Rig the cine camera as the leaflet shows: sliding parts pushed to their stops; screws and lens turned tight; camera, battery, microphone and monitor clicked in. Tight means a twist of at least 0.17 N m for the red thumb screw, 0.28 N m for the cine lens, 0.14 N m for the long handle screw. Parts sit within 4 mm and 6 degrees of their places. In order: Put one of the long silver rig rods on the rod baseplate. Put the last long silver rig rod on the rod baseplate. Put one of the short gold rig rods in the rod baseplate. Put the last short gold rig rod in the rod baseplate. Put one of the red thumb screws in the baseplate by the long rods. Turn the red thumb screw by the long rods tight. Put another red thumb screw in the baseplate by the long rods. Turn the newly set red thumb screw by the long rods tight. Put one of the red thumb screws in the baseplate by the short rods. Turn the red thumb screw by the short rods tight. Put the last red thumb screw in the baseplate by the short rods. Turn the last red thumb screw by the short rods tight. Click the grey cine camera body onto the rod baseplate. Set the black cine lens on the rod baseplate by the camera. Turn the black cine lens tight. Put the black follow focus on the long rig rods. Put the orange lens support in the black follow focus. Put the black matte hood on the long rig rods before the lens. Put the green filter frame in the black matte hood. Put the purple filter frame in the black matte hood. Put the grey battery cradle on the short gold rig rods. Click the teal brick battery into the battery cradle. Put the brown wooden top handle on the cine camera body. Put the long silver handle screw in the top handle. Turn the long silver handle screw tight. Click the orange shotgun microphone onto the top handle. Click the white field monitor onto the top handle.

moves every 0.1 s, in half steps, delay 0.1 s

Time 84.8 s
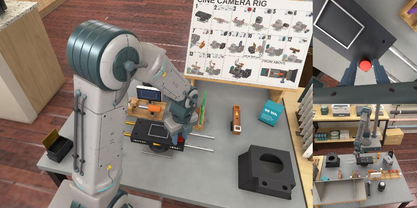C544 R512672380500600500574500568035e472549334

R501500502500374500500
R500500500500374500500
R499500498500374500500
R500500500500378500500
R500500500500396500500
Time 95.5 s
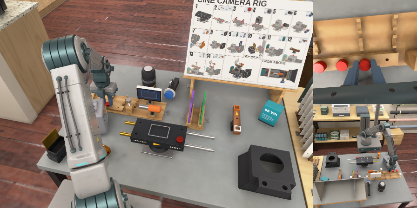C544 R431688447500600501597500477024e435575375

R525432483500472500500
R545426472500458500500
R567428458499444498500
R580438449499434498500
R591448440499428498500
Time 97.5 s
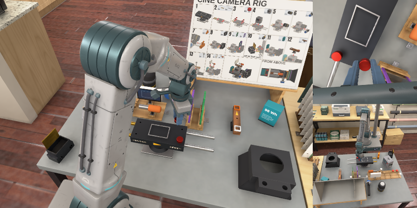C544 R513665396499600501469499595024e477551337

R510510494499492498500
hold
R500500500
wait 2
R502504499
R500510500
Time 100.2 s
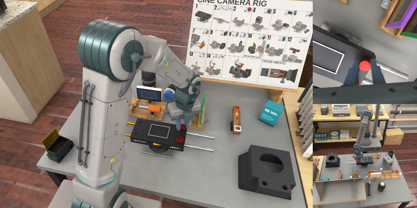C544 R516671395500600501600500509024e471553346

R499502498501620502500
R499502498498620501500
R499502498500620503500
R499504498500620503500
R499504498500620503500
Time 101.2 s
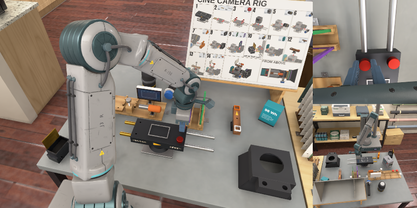C544 R516671395501600500461501408024e457557357

R500504497498620501500
R500504497498620501500
R500504497498620501500
R500504497498616501500
R500504497498600501500e464532538
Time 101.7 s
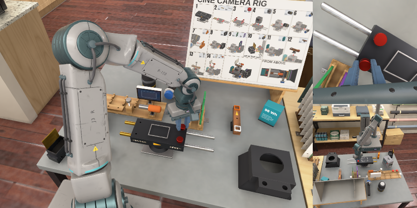C544 R516671395500600501401501486024e449562364

R500504497498576501500
R500504497498544501500
hold
hold
hold
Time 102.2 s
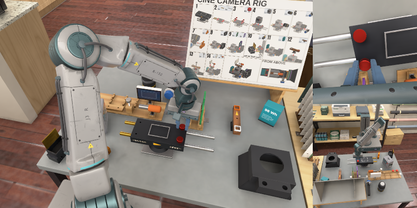C544 R516671395500600501405500530024e445566368

R500504497498500501510
hold
hold
hold
R498500501500486500500
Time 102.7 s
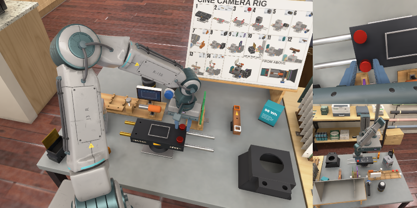C544 R516671394500600500405500530034e445566368

R498500501502460499500
R498498501502428499500
R500498500502398499500
R500498500500380500500
R500500500500374500500
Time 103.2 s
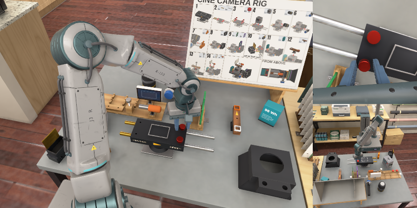C544 R515671395500600500406501465034e451561362

R500500500500374500500
R500498500500374500500
R500498500500374500500
R501498502502374499500
R500500500500374500500
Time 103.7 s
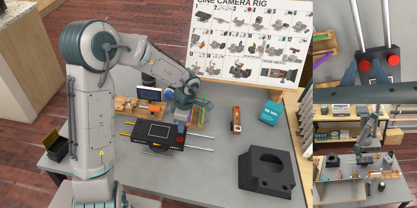C544 R515671395501600500489501401034e461556354

R500500500500374500500
R502500499500376500500e524492482
R502498499500376500500
R500500500500374500500
R500500500500374500500
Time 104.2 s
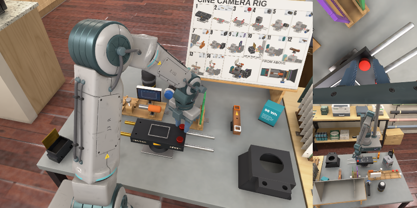C544 R515671395500600500583500444034e467554349

R500500500500374500500
R500498500502374499500
R500500500502374499500
R500500500500374500500
R500500500499374498500
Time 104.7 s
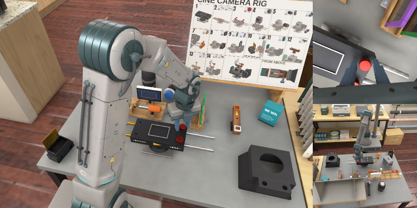C544 R515671394500600501587500549034e473553344

R501498502499374498500
R500500500500374500500
R500500500500374500500
R500500500502374499500e514500488
R500500500502374499500
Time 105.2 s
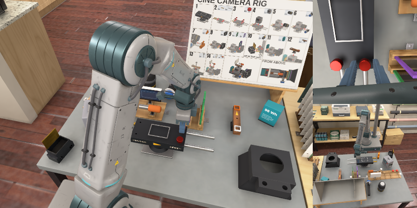C544 R516671395500600501497499600034e478552341

R500500500500386500500
R500500500500408500500
R500500500500438500466
R499500498500470500500
R500500500
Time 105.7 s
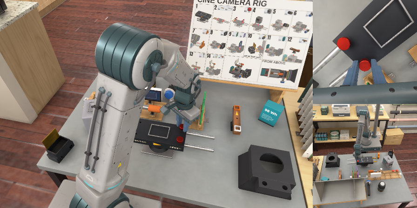C544 R515671395500600501433499575024e481553339

hold
R500500500500514500500
R500500500500540500500
R500500500500574500500
R500500500500602500500
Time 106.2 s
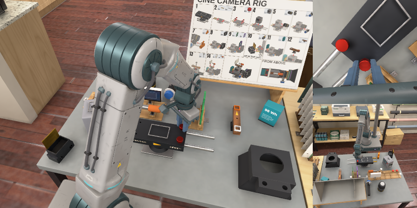C544 R515671395500600501455499589024e480552340

R500500500500618500500
R500500500500624500500
R500500500501626502500
R500500500501628502500
R500500500501628502500e476502518
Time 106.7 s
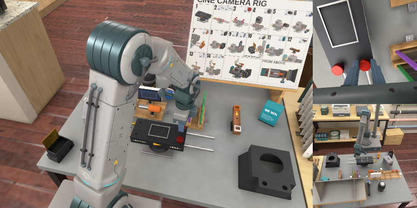C544 R516671395500600501556499583024e475553343

R500500500501626502500
R499500498501626502500
R499500498500626503500
R499502498500626503500
R499502498498626501500
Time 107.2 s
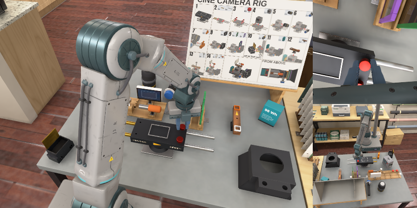C544 R516671395500600501599500488024e470553347

R499502498500626503500
R499502498500626503500
R499502498500626503500e473508523
R499502498500626503500
R499502498500626503500
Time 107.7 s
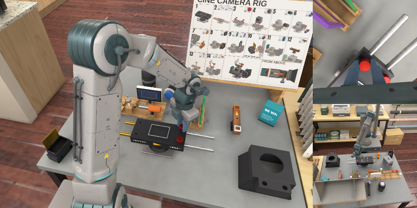C544 R516671395500600501535501406024e463555352

R499502498500626503500
R499502498498626501500
R499502498498626501500
R499502498498626501500e462520535
R499502498498626501500
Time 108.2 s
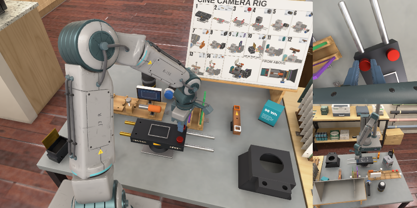C544 R516671395500600501432501426024e456558358

R499504498498626501500
R499504498498626501500
R499504498498614501500
R499504498498594501500
R499504498498562501500
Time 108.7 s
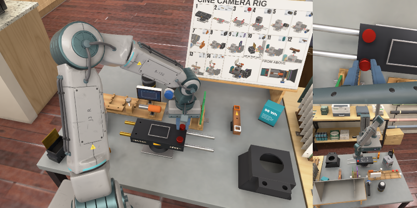C544 R516671395501600501402501518024e447564366

R499504498498530501500
hold
hold
R499504498498498501511
hold
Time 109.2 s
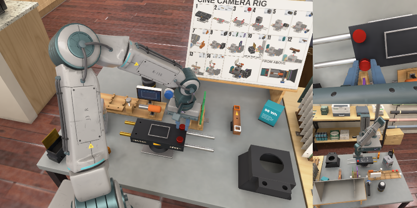C544 R516671395501600501405501531024e445565368

hold
hold
R502500499501496502500
R502500499500474500500
R502498499500444500500
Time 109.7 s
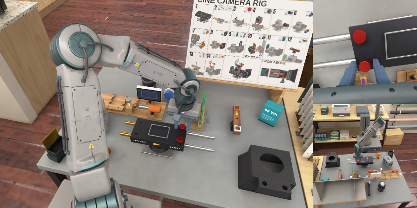C544 R516672395500600501403500525035e446565367

R500498500500410500500
R500498500500388500500e534474469
R500500500502378499500
R498500501502374499500
R500498500500374500500
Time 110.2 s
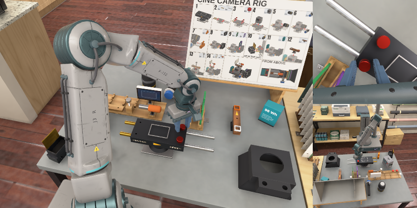C544 R515672395501600501423501437035e455559359

R500498500500374500500
R501500502500374500500
R500500500500374500500
R500498500500374500500
R500498500502374499500
